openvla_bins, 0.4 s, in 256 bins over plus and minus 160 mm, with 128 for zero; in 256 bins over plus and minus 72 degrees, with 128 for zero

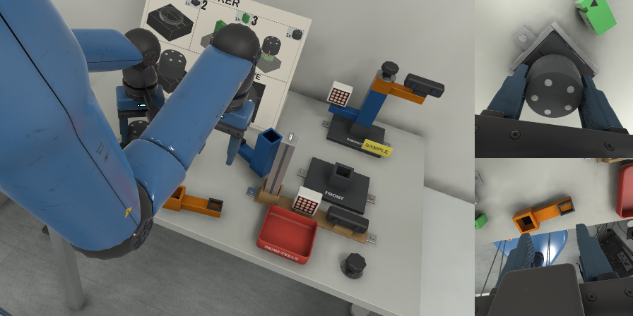R -41 -14 796, -17 68 71, 93 35 -12, 52. L -219 -53 946, -17 68 71, -95 8 -30, 59. Base. Camera 1529, 17 -68 -71

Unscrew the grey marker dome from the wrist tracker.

128 128 128 128 128 128 142 128 128 128 142 70 67 134 128 128 128
